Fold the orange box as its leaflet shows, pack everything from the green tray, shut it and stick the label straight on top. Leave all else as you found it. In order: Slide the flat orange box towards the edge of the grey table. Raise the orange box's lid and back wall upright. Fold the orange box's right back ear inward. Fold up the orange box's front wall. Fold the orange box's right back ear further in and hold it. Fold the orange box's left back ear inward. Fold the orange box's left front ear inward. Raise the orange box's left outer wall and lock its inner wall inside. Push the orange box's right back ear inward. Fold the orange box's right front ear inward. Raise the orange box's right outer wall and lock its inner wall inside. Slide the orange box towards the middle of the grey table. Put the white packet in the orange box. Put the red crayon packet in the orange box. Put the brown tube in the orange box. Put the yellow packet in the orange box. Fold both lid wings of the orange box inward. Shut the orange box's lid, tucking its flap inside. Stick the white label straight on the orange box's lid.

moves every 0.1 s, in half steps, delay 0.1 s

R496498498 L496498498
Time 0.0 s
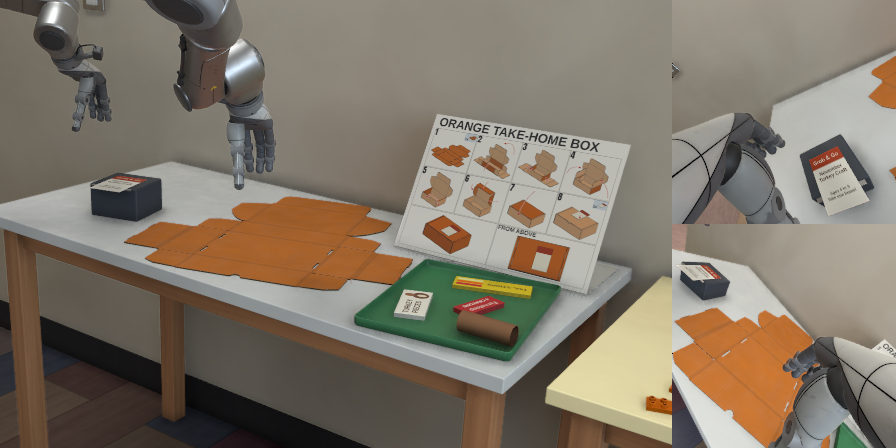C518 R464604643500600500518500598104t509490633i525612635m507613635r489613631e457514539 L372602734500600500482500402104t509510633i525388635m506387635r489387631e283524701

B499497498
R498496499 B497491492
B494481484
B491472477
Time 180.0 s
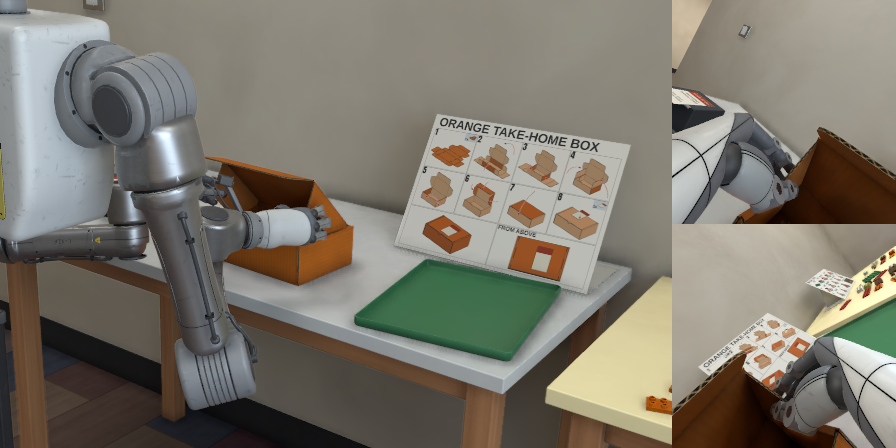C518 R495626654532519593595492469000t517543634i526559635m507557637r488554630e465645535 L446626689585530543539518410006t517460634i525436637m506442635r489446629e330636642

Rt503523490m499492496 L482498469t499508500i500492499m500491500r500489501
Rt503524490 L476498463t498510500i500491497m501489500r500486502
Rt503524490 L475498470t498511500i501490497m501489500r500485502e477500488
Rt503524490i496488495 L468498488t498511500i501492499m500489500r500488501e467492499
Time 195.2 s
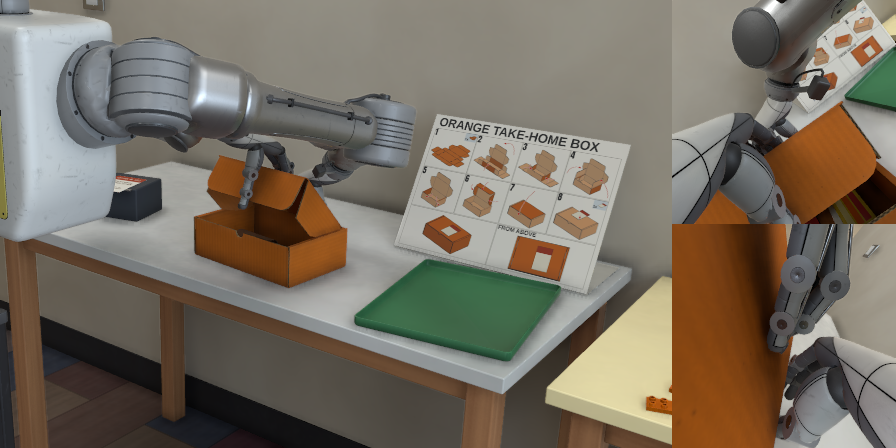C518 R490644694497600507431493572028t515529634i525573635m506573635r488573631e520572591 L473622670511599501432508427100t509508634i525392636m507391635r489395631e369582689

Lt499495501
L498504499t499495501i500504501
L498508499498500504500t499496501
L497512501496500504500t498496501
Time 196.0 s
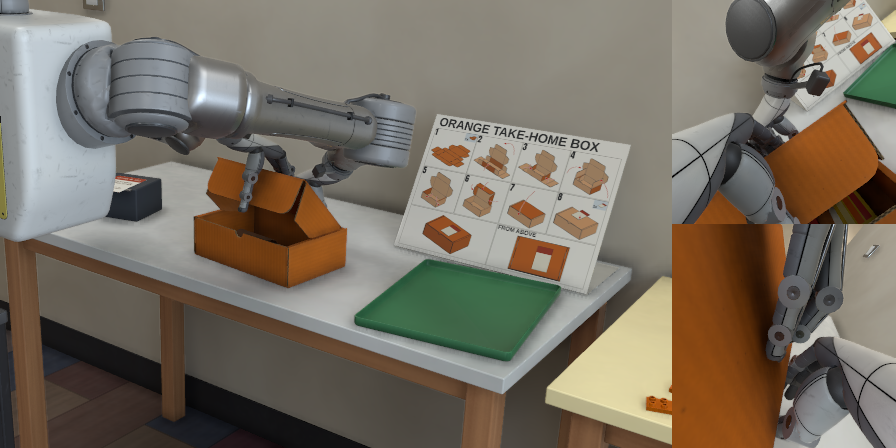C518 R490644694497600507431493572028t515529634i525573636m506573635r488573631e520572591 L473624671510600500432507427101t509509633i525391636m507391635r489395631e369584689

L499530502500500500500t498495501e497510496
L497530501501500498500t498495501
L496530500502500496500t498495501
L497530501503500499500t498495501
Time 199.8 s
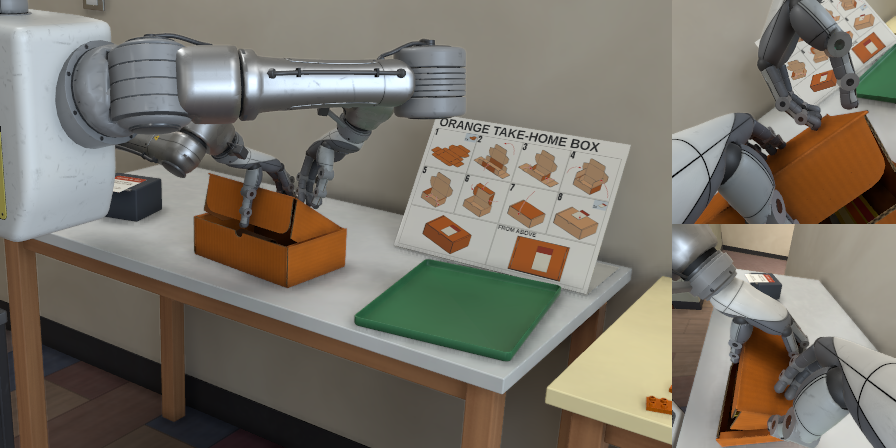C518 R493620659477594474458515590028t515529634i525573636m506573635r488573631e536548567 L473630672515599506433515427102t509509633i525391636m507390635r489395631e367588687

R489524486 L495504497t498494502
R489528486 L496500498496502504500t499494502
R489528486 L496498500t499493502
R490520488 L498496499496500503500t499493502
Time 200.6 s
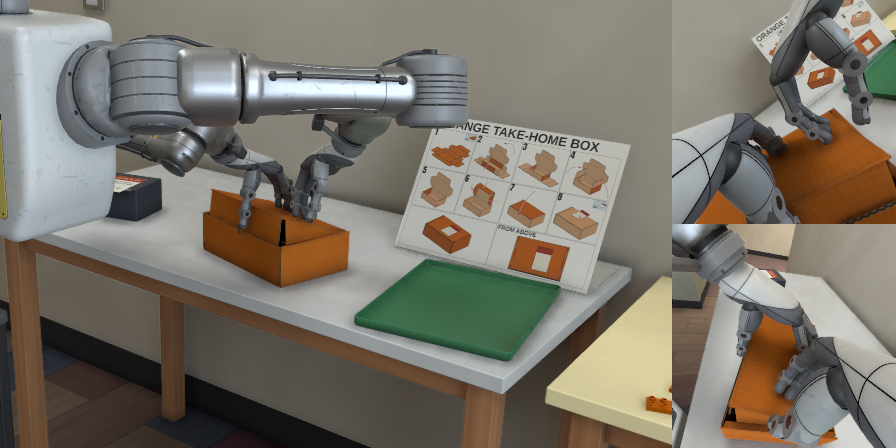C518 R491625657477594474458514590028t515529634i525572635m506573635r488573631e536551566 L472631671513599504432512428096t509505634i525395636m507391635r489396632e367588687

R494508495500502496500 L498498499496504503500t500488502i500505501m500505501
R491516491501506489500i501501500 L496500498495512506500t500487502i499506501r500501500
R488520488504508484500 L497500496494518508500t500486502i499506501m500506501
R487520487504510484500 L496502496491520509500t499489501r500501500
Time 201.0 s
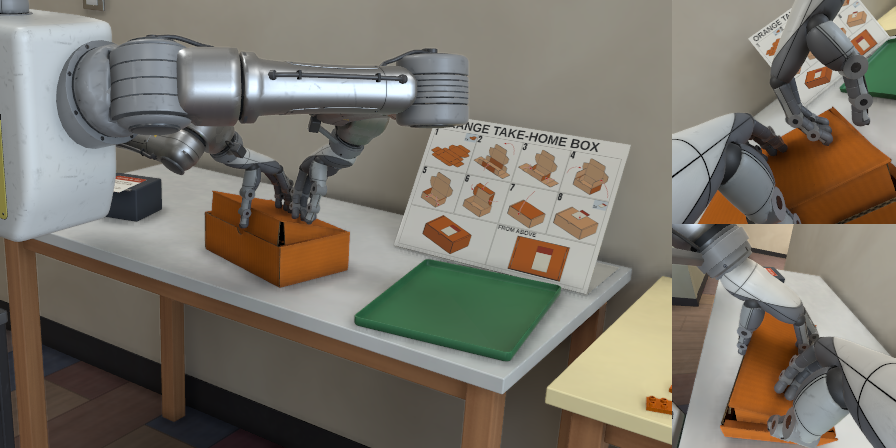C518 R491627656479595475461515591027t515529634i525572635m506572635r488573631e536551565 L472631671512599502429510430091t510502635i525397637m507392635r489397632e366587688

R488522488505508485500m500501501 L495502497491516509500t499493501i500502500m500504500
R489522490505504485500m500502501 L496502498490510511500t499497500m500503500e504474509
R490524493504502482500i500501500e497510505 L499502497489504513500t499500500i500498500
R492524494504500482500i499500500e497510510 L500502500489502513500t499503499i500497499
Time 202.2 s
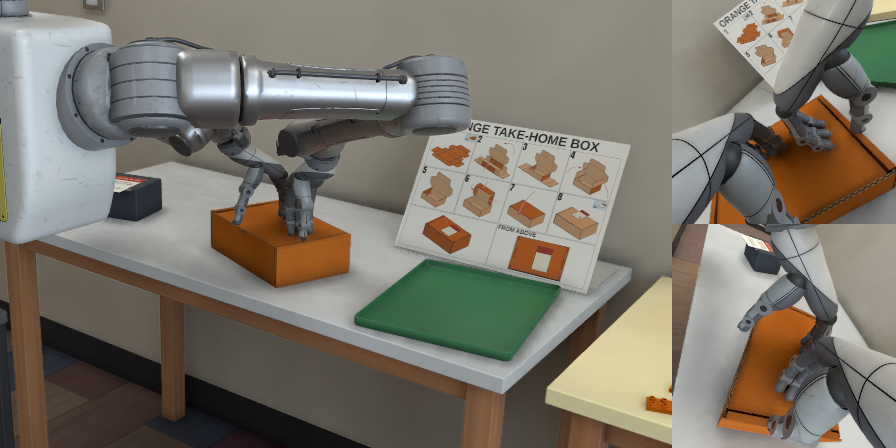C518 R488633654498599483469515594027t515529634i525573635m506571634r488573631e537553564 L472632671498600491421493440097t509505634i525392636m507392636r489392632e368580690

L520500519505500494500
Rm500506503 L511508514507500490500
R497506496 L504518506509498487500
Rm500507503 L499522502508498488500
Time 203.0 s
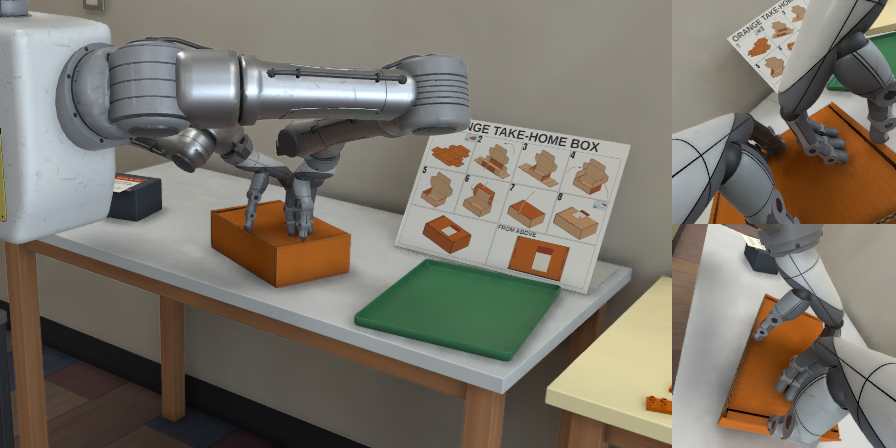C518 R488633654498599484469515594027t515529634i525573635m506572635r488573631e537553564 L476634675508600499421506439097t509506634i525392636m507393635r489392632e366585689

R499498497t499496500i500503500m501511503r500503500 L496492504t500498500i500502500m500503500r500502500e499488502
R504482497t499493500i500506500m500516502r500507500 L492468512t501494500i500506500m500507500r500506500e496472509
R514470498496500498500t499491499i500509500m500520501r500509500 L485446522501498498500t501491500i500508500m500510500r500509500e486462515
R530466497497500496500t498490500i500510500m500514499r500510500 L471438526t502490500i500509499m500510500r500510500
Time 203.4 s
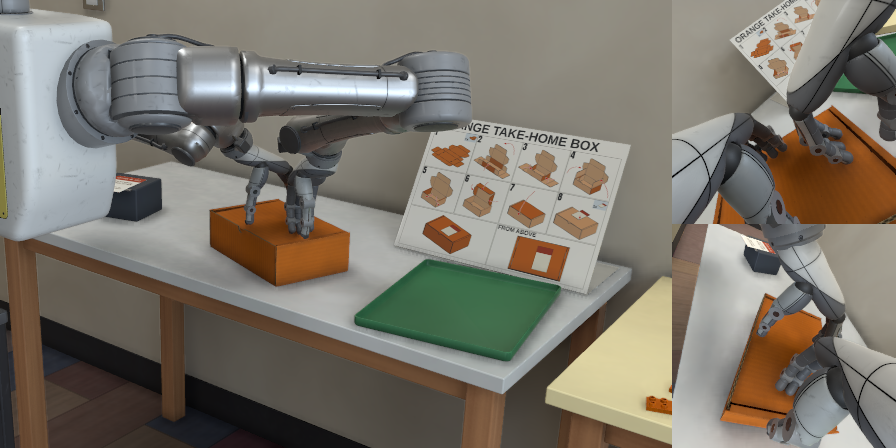C518 R489632654498598483469516594041t514524634i525578635m507584637r488578631e537551564 L475631677508600498421505439087t510501634i525397636m507398635r489396632e366582690

R550466494496502494500t498491500i500509500m500504499r500509500 L450448533506494496500t502490500i500509499m500510500r500510500
R569464492493504492500m500497499 L428470533513490493500t502490500i500509500m500511500r500510500
R580460493493504492500i500503500 L402490536517484488500t502490500i500510500m500511500r500510500
R584456493494504490500 L379500541522480487500t502491500i500510500m500511500r500511500e382520495
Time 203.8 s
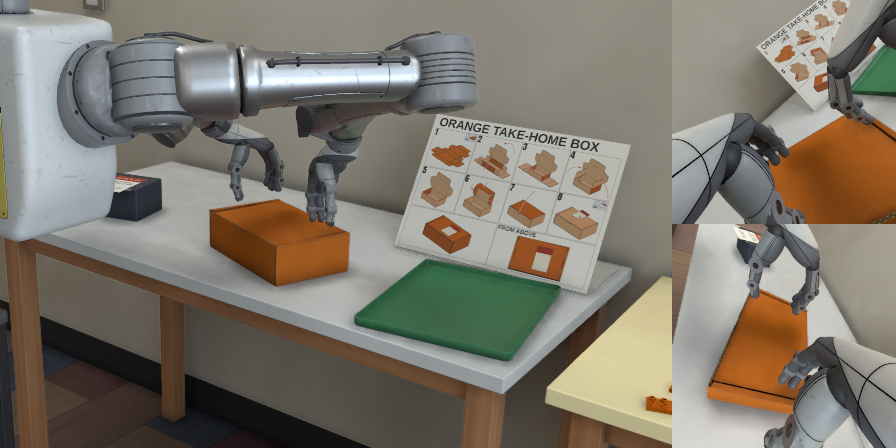C518 R504623653503598479472521594059t513514634i525588635m507590636r488589631e538542560 L461622685514599507426515434058t512487634i525411636m507414635r489411632e350579693

R565466494496502491500 L365506542525478486500t502491500i500511500m500510500r500511500e368518486
R533480496 L359508541528476485500t502491500i500510500m500505500r500511500e362518476
L358508543528476485500t501492500i500505500m500505500r500505500e365512466
R498500499498500499500 L358510543526476484500t500497500i500505500m500504500r500504500e365504457
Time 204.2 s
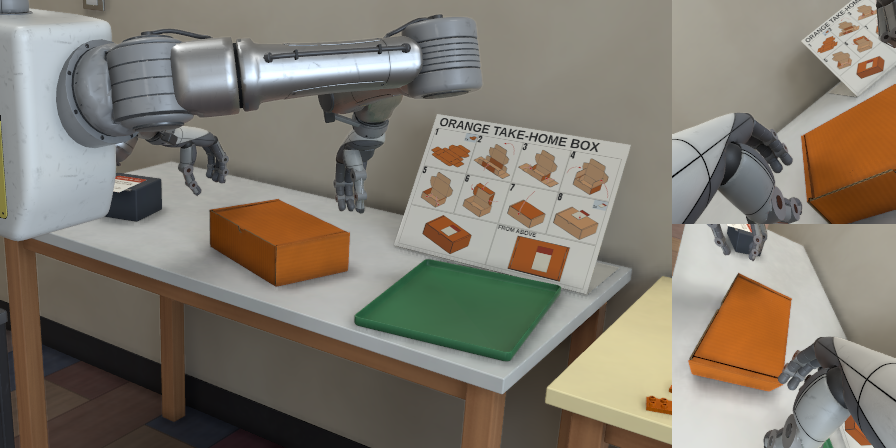C518 R513619652506597477473524593059t512513634i525588635m507589635r488589631e538539558 L437622693521594525438533428038t514477634i525423635m507423635r489424632e329581690

R498500499 L360510544526476484500t500497500i500503500e368496450
L360510544528476485500t501486497i499509498m500504499e377488446
L360508544528476485500t500499500i500501500m499500500e387476444
L361510542528476485500t500502500m500499500e399470443
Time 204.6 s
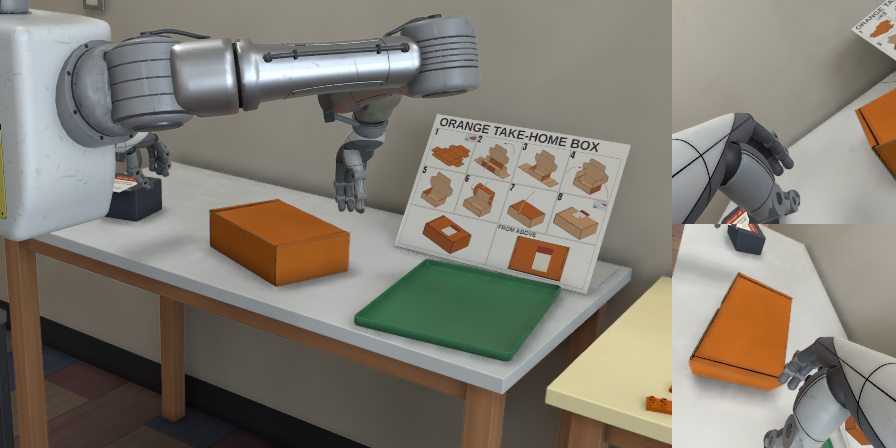C518 R513619652506597476473525593059t512513634i525588635m507589635r488589631e538539559 L404624704526583549458555428022t516467633i525430635m506428635r489426632e295578677

L361510542528476485500t499506501i500496501e413466446
L360510544528476485500e425462449
L391508535521480488500e451472464
L445506517512490495500
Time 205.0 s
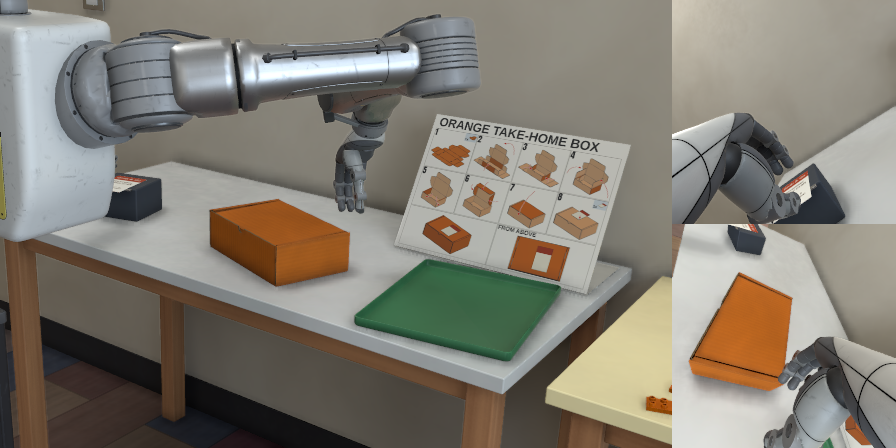C518 R513619652506597476473525593059t512513634i525588635m507589635r488589631e538539559 L380625713525572565474570433030t515472634i525426635m507426635r489426632e282572668

L485502504
hold
hold
hold
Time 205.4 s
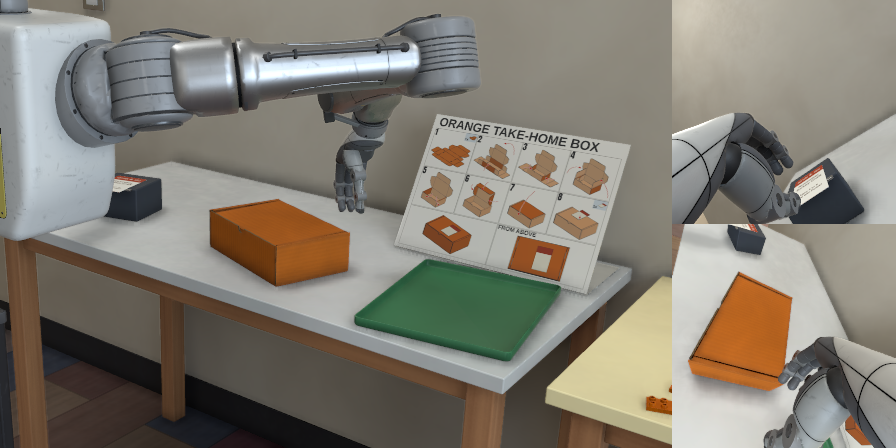C518 R513619652506597476473525593059t512513634i525588635m507589635r488589631e538539559 L376625714524569568477572435030t515473634i525426635m507426635r489426632e279570666

hold
R500496496
hold
L501498498
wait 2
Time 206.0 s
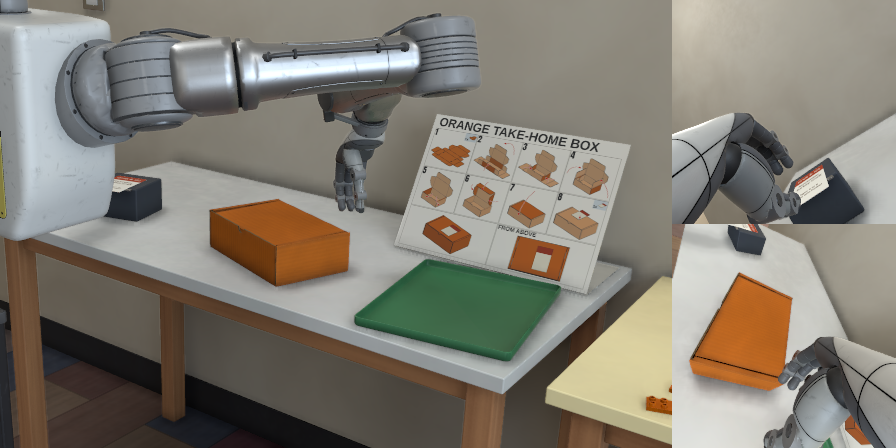C518 R513619652506597476473525593059t512513634i525588635m507589635r488589631e538538558 L376625714524569568476572435030t515473634i525426635m507426635r489426632e279570666

L508528529
L514556556
R501500498 L516554557
L512532539
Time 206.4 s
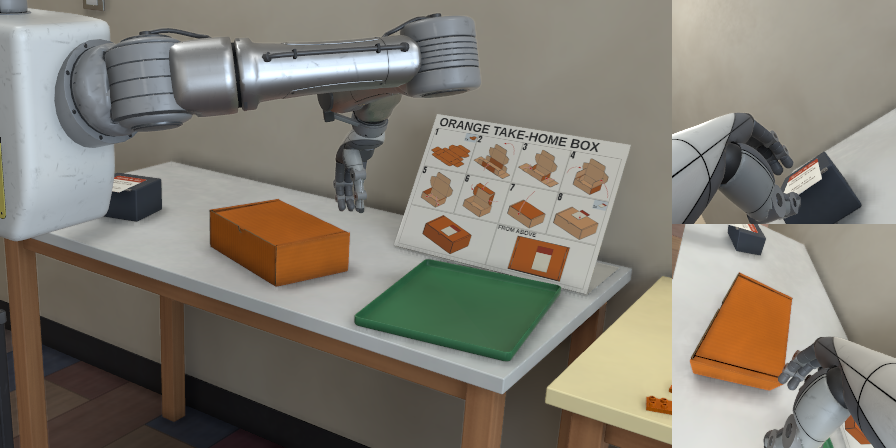C518 R513619652506597476473525593059t512513634i525588635m507589635r488589631e538539558 L378633722524569568476572435030t515473634i525426635m507426635r489426632e282575667

L510520529
L510516525
L508510515e515510510
hold
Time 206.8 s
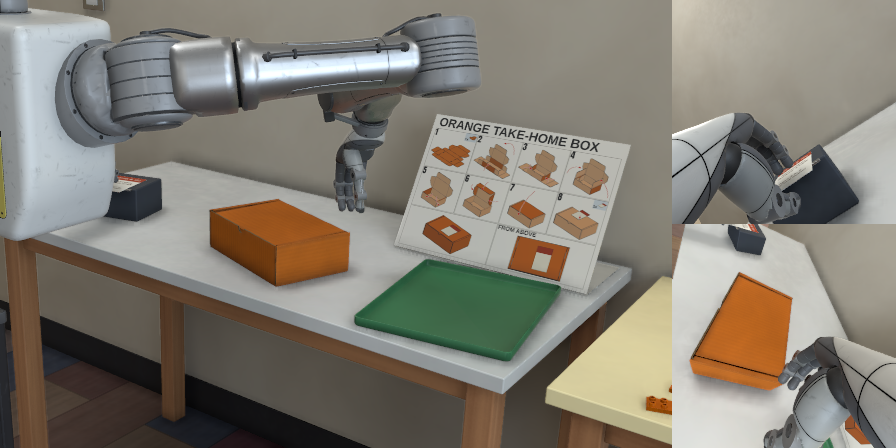C518 R513619652506597476473525593059t512513634i525588635m507589635r488589631e538539558 L380638729524569568477572435030t515473634i525426635m507426635r489426632e286580669

hold
hold
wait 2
Lt501497500i500504500m500503500r500504500
Lt501495500i500505500m500505500r500506500
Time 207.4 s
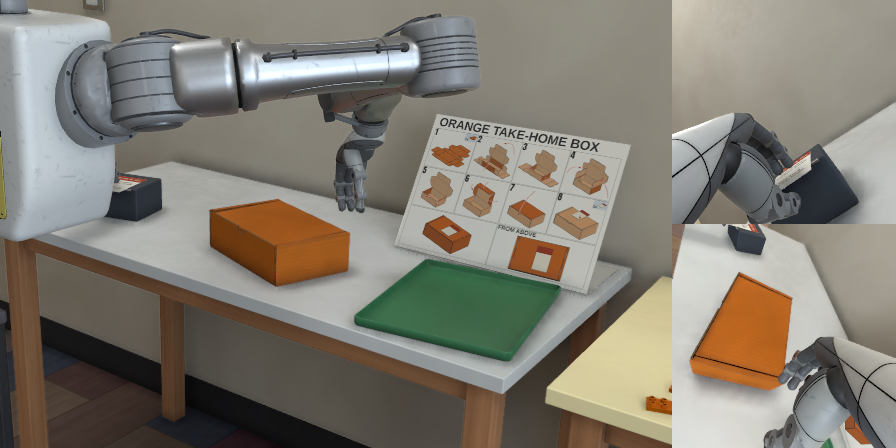C518 R513619652506597476473525593059t512513634i525588635m507589635r488589631e538539558 L380638729524569568477572435030t515473634i525426635m507426635r489426632e286579669

Li500505500m500505500r500506500
Lt501496500i500505500m500505500r500506500
Li500505500m500505500r500506500
Lt500497500i500506500m500505500r500506500
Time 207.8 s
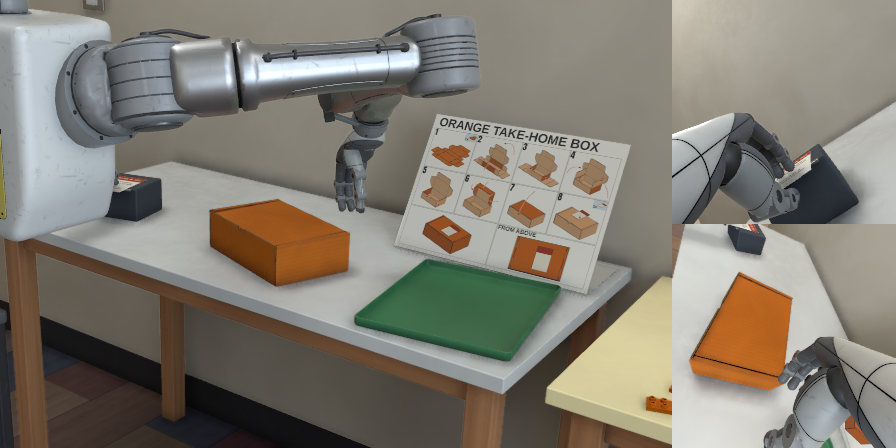C518 R513619652506597476473525593059t512513634i525588635m507589635r488589631e538539558 L380638729524569568477572435018t516467634i525433636m507433635r489434632e286579669

Lt500497500i500506500m500505500r500506499
Lt501497500i500506500m500505500r500506499
Lt501496501i500506500m500505500r500505500
Li500501500m500501500
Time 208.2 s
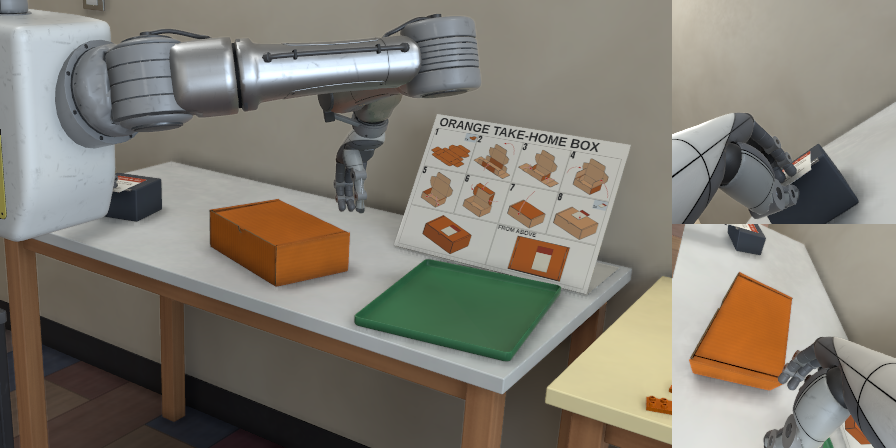C518 R513619652506597476473525593059t512513634i525588635m507589635r488589631e538539558 L380637729524569568477572435009t516465634i525440636m507438636r489442631e286579669

Lt501494500i500500499m500500499
Lt501495499i500504499m500502499r500502500
Lt501492497i499507498m500503499
Lt501490497i499508498m500504499r500502499
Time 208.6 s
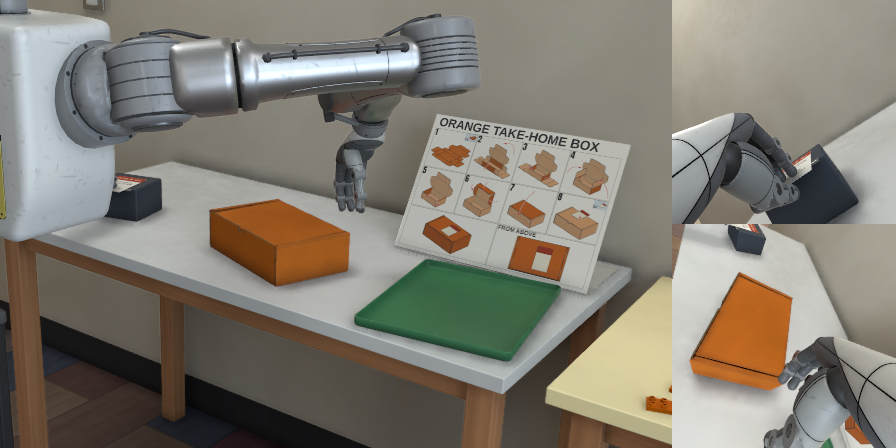C518 R513619652506597476473525593059t512513634i525588635m507589635r488589631e538539558 L380637728524569568477572435007t516464635i525441636m507439635r489444632e286579669

Lt501490497i499506498r500502499
Lt501490497
Lt501491497
Lt501491498
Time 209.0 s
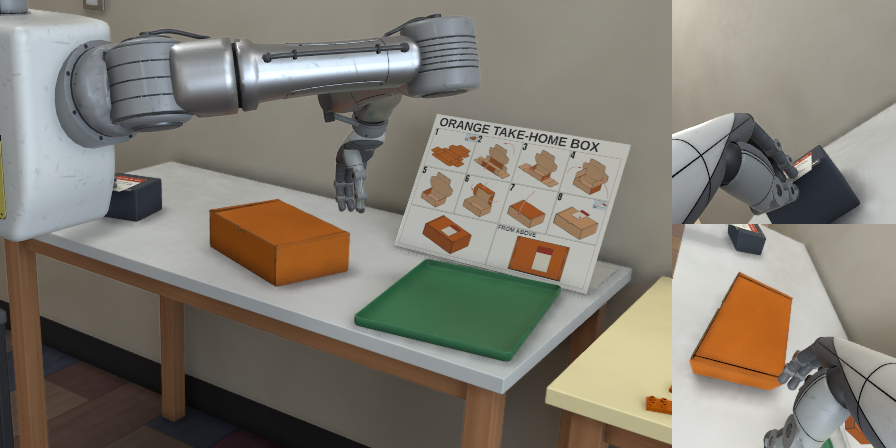C518 R513619652506597476473525593059t512513634i525588635m507589635r488589631e538539558 L380637729524569568477573435005t516462635i525442636m507440635r489445631e286579669

Lt501492498
L502494501t501490498i499506498
L501480503t501489497m499504499
L504464506t501488497i498507498
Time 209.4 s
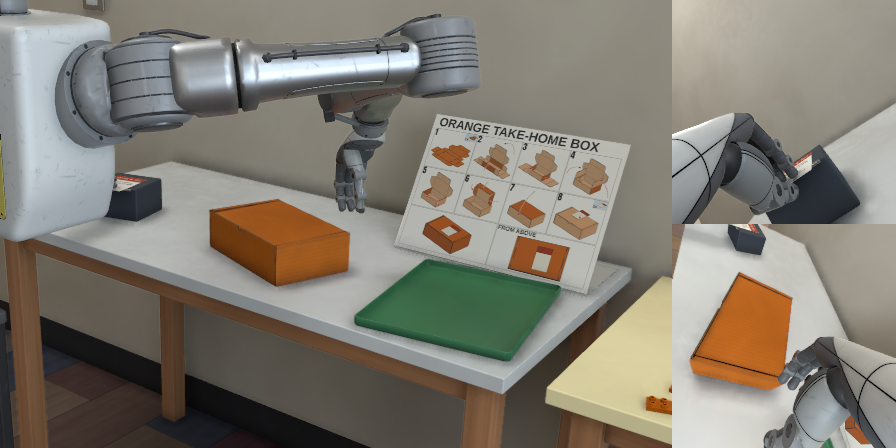C518 R513619652506597476473525593059t512513634i525588635m507589635r488589631e538539558 L380636729524569568477572435002t517461634i525443636m507442635r489446631e285578669

L505454512t500490497i498508497m500502499r500502499
L505446512t500492497m500502499r500503499
L506436510t499493497r500501500e497460510
L504428509t499493497e497454510
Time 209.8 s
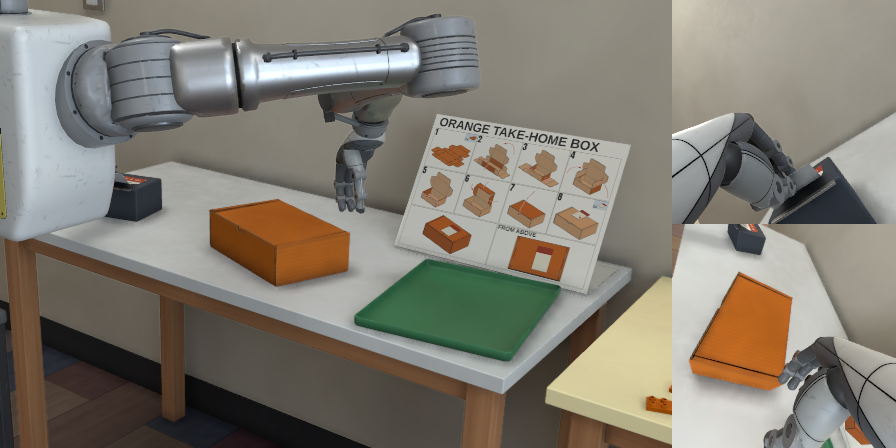C518 R513619652506597476473525593059t512513634i525588635m507589635r488589631e538539558 L381628731524569568476572435000t517457634i525445635m506443634r489447630e284574670

L504416506t499493498m500503499e495450506
L501432503t499493498e494458504
L500462500t499492498
L501490498t499492498
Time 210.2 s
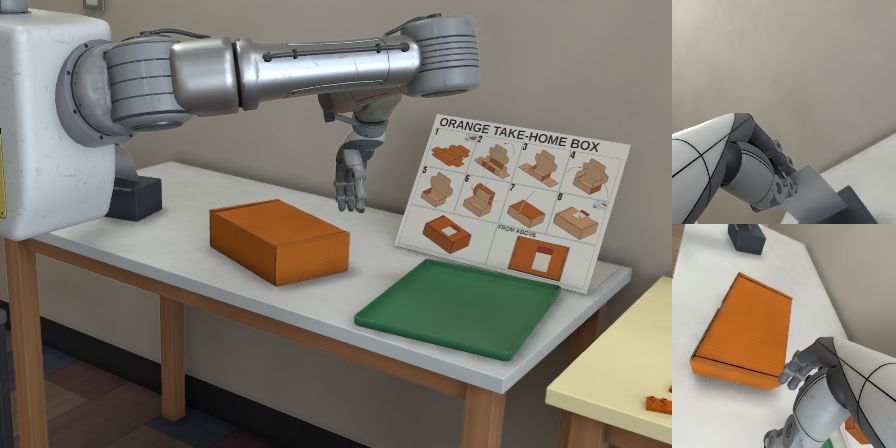C518 R513619652506597476473525593059t512513634i525588635m507589635r488589631e538539558 L381613733524569568476572435000t517457634i525446635m506444635r489447631e283563671

Lt499492497
Lt499492497m500503498
L521498486503504499500t498493497
L557498461504510496500t498493498
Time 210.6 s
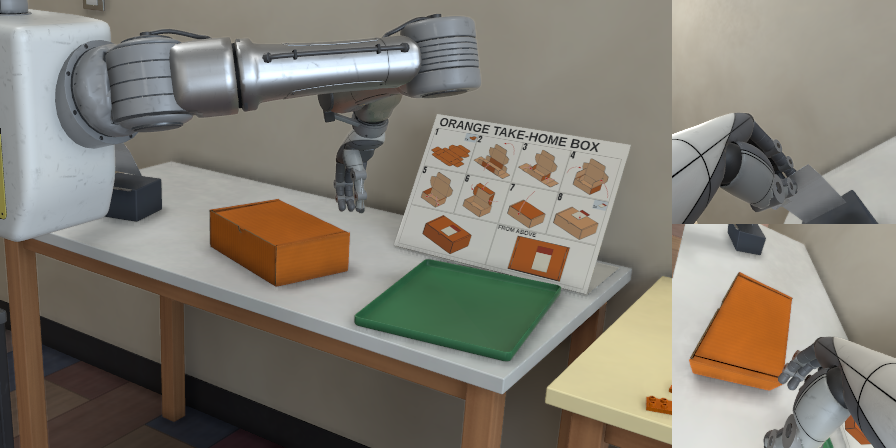C518 R513619652506597476473525593059t512513634i525588635m507589635r488589631e538539558 L382612733524569568476572435000t517457634i525446635m507444635r489447631e283564671

L587496443507516495500t498493498i499505498e541558520
L596496436510518494500t498493497e551564523
L598496437508520493500t498492497e556560523
L597496439507520495500t498493497e559562520
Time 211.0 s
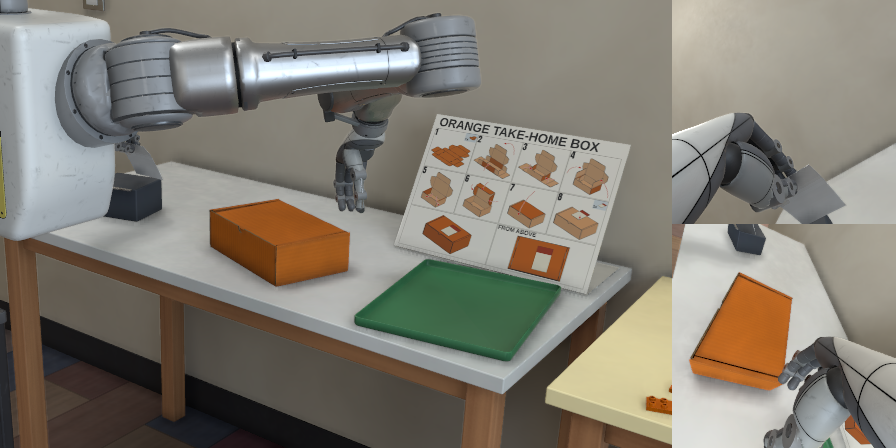C518 R513619652506597476473525593059t512513634i525588635m507589635r488589631e538538558 L397612724533565568473576441000t517458634i525446635m507444634r489447631e290573674

L595496440507520495500t498493498e563558518
L596498438508518493500t498493498m499503498e568560516
L596498438508518493500t498493498e571556515
L596500438507520495500t498493498e575554511
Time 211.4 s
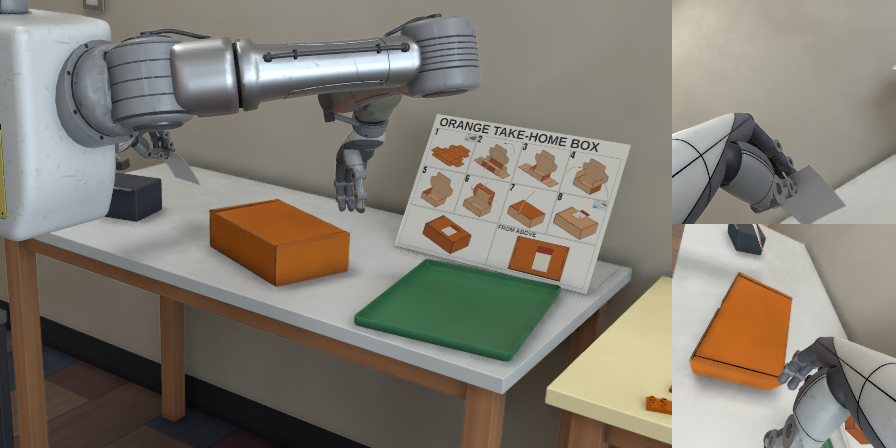C518 R513619652506597476473525593059t512513634i525588635m507589635r488589631e538538558 L418612711544560567469580449000t517458634i525446635m506444634r489447631e302585678

L595504440507520495500t497493498e576550509
L595506440508520493500t497493498e580546506
L595506440508520493500t497493498e581542502
L595508440507520495500t497493498e582536501
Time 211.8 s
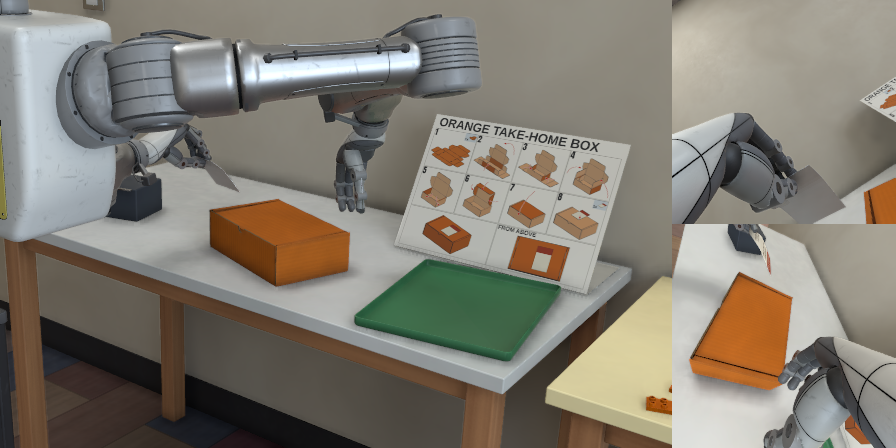C518 R513619652506597476473525593059t512513634i525588635m507589635r488589631e538539558 L439612699555554563466584458000t517458634i525446635m506444634r489447631e318596680

L595508440507518495500t497493497e583534499
L595510440507518495500t497493497e582530496
L595508440508520493500t497493497m500504498e584526493
L592510441507520495500t497492498e582520492
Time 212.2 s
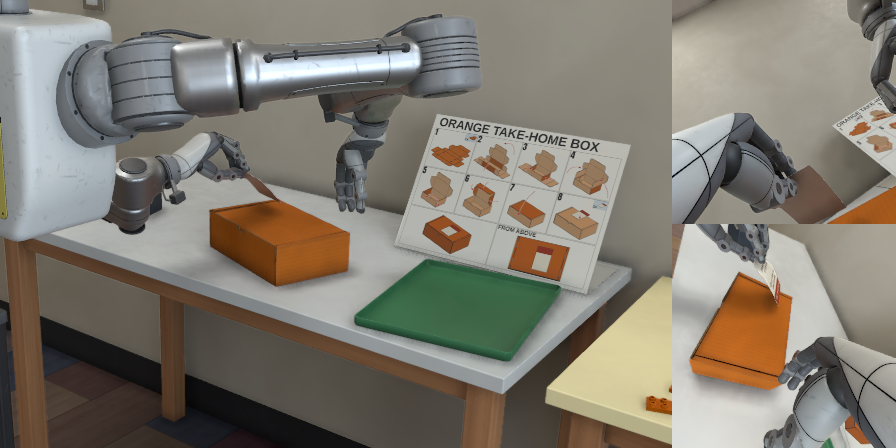C518 R513619652506597476473525593059t512513634i525588635m507589635r488589631e538539558 L459614687565548559465588467000t517458633i525446635m506444634r489447631e336604680

L572506453504516496500t497492498e566514493
L536502478t497492498m500503499
Lt497492498
L496498500t497493497
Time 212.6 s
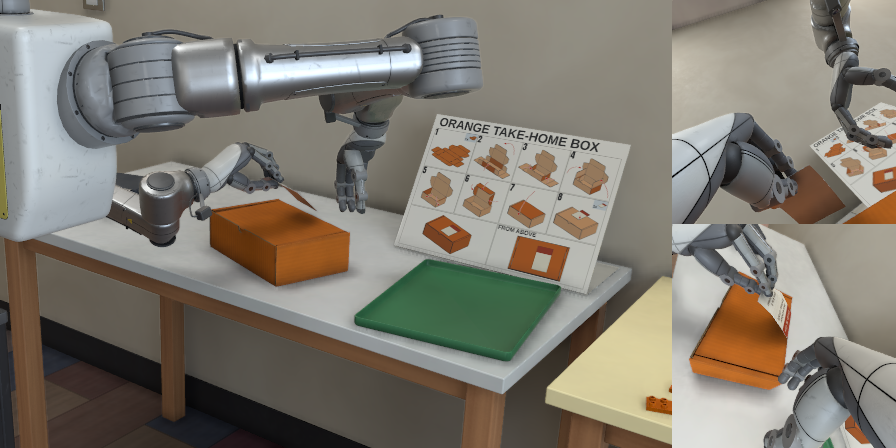C518 R513619652506597476473525593059t512513634i525588635m507589635r488589631e538539558 L475616678572544553464590475000t517458634i525446635m506444634r489447631e349608678

Lt497492497m500504498
Lt497492497
R497498501 L496500498t497492498
R486500511 L494510495t497492498
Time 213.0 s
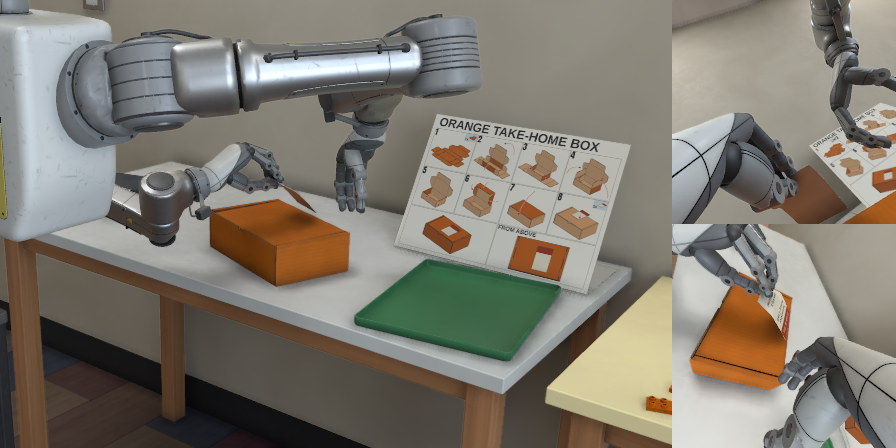C518 R513619652506597476473525593059t512513634i525588635m507589635r488589631e538539558 L475616678573544553464590474000t517458634i525446635m506444634r489447631e349607678

R473504522 L490522493500498500500t497492497
R464506527 L489526495t497492497m500504498
R459506524 L489524495499498502500t497492497
R457508523 L488524492497498505500t497492498
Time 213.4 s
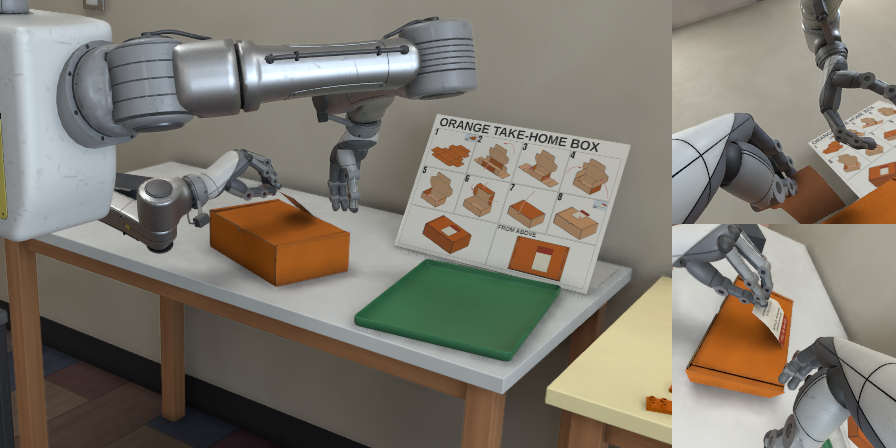C518 R509620656506597476473525593059t512513634i525588635m507589635r488589631e537540563 L473619677572544554465590474000t517458634i525446635m506444634r489447631e348610676

R458510526 L487524489494500508500t497492498e494502499
R454514533e482512549 L487522491488500514500t497492498e492496503
R450516542 L487522494486500520500t497492497e493494505
R449518548 L490522493483500525500t497492497e497492505
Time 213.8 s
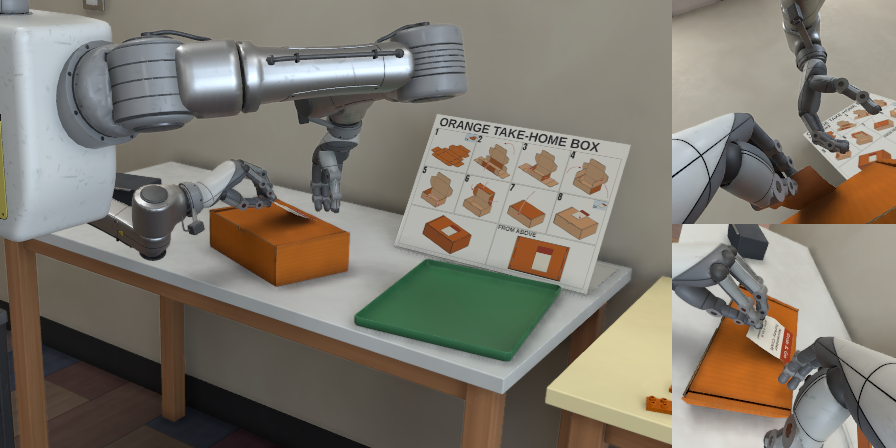C518 R500623661506597476473525593059t512513634i525588635m507589635r488589631e534542571 L471625675569551552459586470000t517458634i525446635m506444634r489447631e346611676

R451522549 L492522494480500526500t497492497e500488509
R460520545 L494518495482500522500t497492497
R468520538 L496512496487500518500t497492497
R475518528 L497504496t497492497r500501500
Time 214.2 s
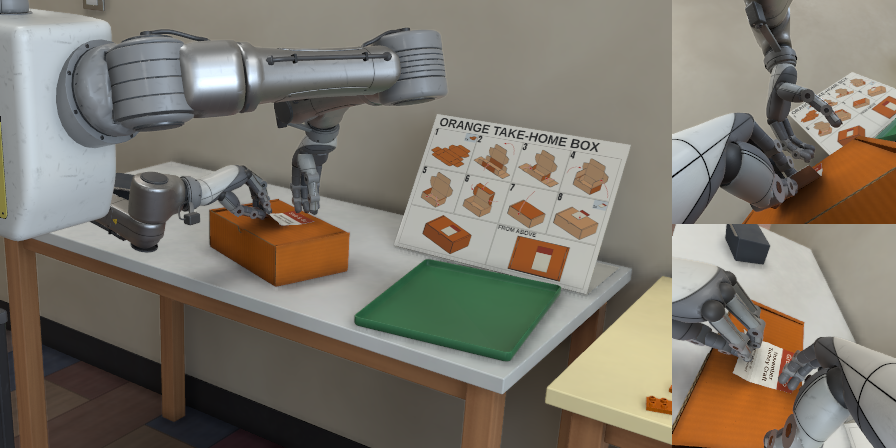C518 R490627672506597476473525593059t512513634i525588635m507589635r488589631e529546583 L469631674559568544446573459000t517458634i525446635m506444634r489447631e346609677

R481520520 L497500496t497492498m500504498
R490522511 Lt497492498
R493522501 Lt497491497i499505499r500502499
R487516489 Lt497491497
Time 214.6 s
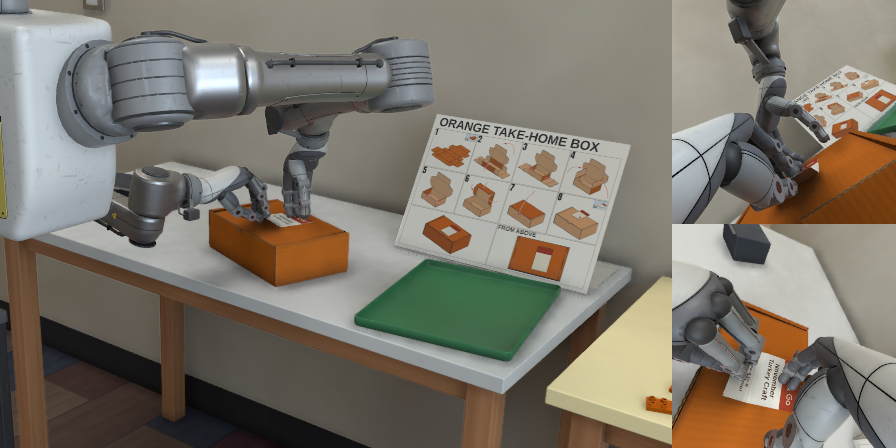C518 R486632677506597476473525593058t512513634i524587635m507587635r488589631e525550588 L469631673556572542443570457000t517458634i525446635m507445634r489447631e346608678

R478516478 Lt497491497m499504498
R471516472i501503501 Lt497490497
R471518472496498500500i502504501 Lt497490496
R479518479m500503501 Lt497490496
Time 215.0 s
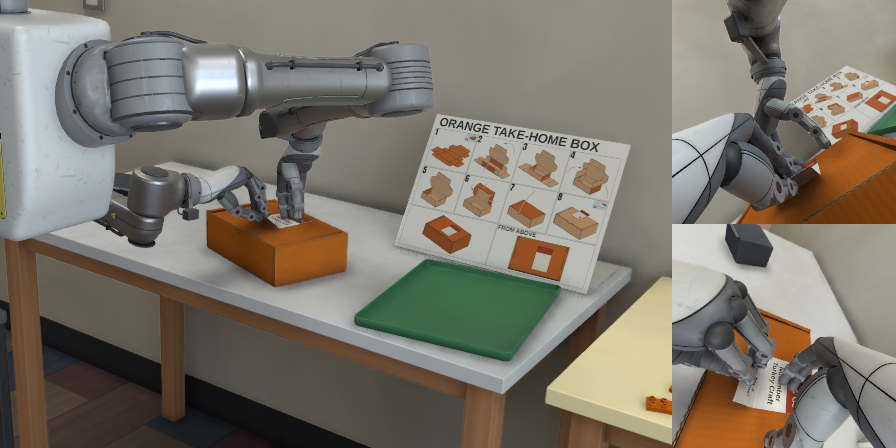C518 R483632675506597478474523594057t512513634i523586635m506587635r488589631e526551587 L468631673556571542443570457000t517459634i525446636m506446634r489447631e346608677

Ri503505501 Lt497489497
Lt497489497m500502499
R496516491i503506500 Lt497489496
R498514490m501503501 L501500503499500502500t498492497i499503499
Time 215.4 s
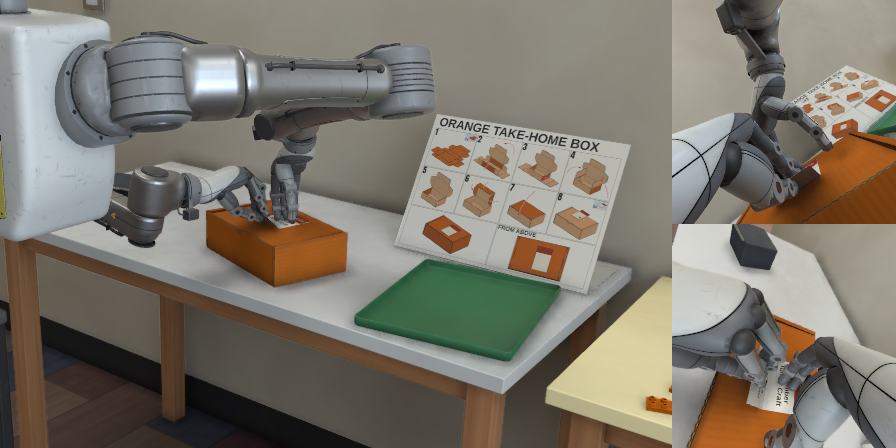C518 R481632673506598479473522594058t512513634i524586635m506588635r488589631e526552586 L468631673556572542443570457000t517459635i525447635m506446633r489447631e346608678

R508506479494498499500 L503500504498500504500t499497500i500501500m500501500r500501500
R520494470494496499500i502506501m501503502 L504498502495500506500t500501500i500499500m500499500r500499500
R527486464e514476476 L505498503494498508500e505496503
R528482467i500499501e515474474 L505494503492498512500t500501500i500497501m500499500r500499500e516482512
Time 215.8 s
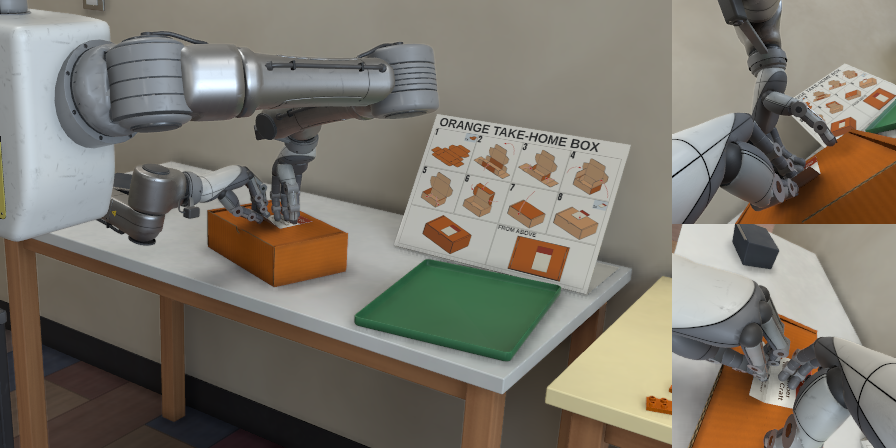C518 R482631671507597478472523593062t512513634i527593635m507591636r488589631e528551584 L469632674554574540441568456000t517460635i525447635m506446634r489446632e346607678

R529486463498498499500i499496500m500499500 L507494504484500523500i501493502m500498500r500498500
R529496459i498496499m500498499 L510494507473500536500t500502499i501491501m500496500r500496500
R527504464 L513496506471500541500t499506499i500491500m500492501r500491500
R520508474 L511502505471500541500t498511499i500488500m500489501r500491499e551434532
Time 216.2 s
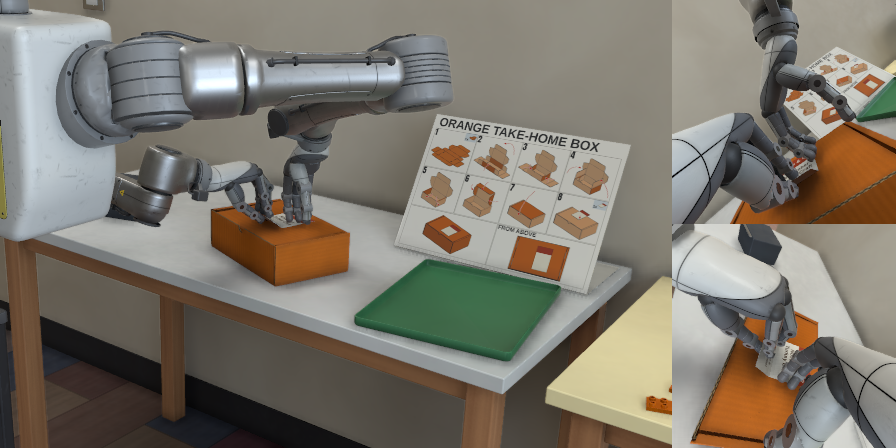C518 R490630662507597477471524593060t512513634i525589635m507590636r488589631e533547575 L470632675538588529430548447003t516462634i525443637m506442633r489443631e353598684

R512512486 L512506508471500541500t498514499i500486498m500487501r500491500e553434528
R504516493 L510510512470498543500t498516499i500487499m500487501r500489500e555432525
R499516497 L508512511468498542500t497517499i500488500m501488501r500488501
R498518495 L507512508471498539500t497520499i500489500m501489500r500487500
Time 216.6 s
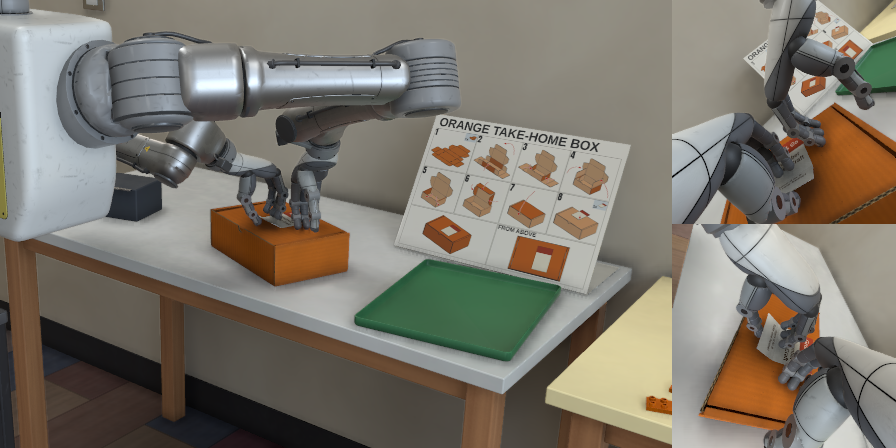C518 R492632660507597477471524593059t512513634i525589635m507588635r488589631e533548573 L472634676514598511421518441029t515473633i525428635m506428635r489431631e362588688

R500518496m499501501 L502508505480500526500t496523499i500489500m500489500r500486500
Ri500501501 L496510500t496523499i500484501m500488501r500489500
Ri500502501m499502501 L491512500497500505500t499505501i501484501m500490501
Rm499503501 L493514501t501491502i501485501m500491501
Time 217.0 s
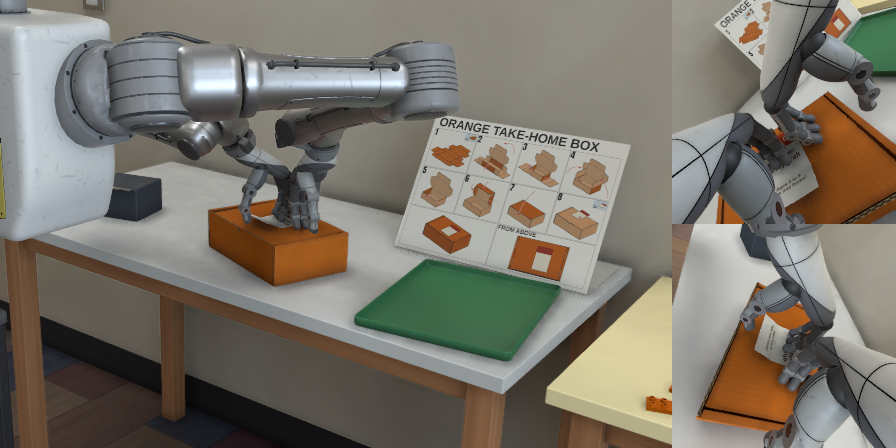C518 R492632660507597479471523593058t512513634i524587635m507587635r488589631e533549573 L472634676496600497420495440061t511497632i524421634m507417634r489414631e369580690

R503518495i501503501 L495514502t502488502i501485501
Rm500504501 L496514500i501485501m500493502
Ri501504501 L496514500i501485501
Rm500504501 L494516499i500486501
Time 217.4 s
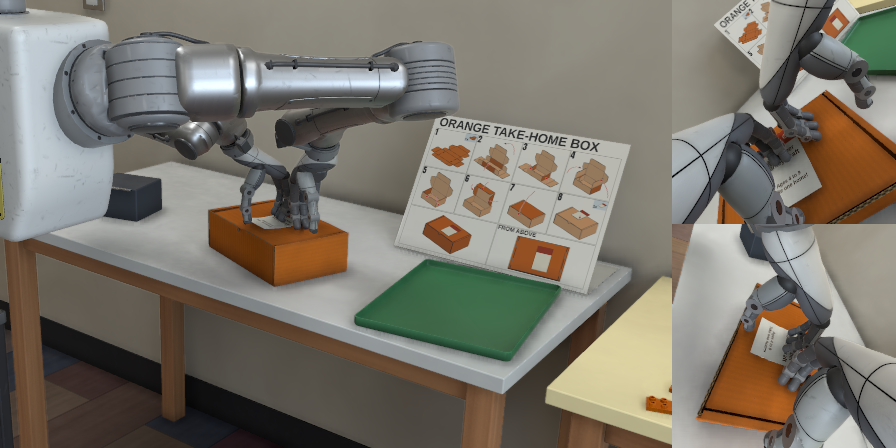C518 R491632660507598479471522593058t512513634i524587635m506587635r488589631e533549573 L471634675495600497420495440058t512487634i525416635m507411635r489412631e368580690

Ri501505501m500505501 L494516499i500487500m500496501
Lm500498501
L497518501
Ri501506501 Li500492500m500500501
